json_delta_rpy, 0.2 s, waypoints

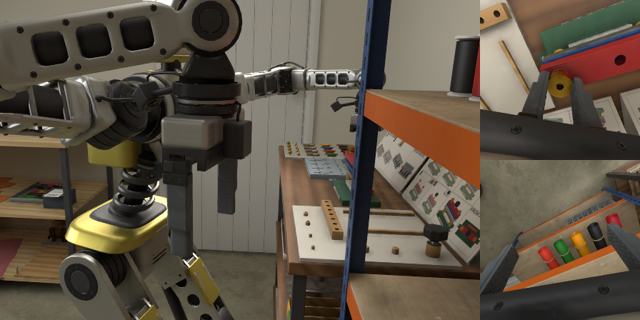R 291 -391 221, 0 0 -100, 0 100 0, 110. L 420 372 137, 0 0 -100, 29 96 0, 27. Base. Camera 464 -788 399, -31 92 -24, 94 33 2

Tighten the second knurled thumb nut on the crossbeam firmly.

{"right": {"position": {"x": 0.3, "y": -0.1, "z": -0.1}}, "left": {"position": {"x": 1.0, "y": -0.4, "z": 0.0}, "rotation": {"roll": 0.0, "pitch": -0.1, "yaw": 0.1}, "grip": 0.00}, "base": {"forward": -0.1, "left": 0.0, "turn_left": 0.0}}
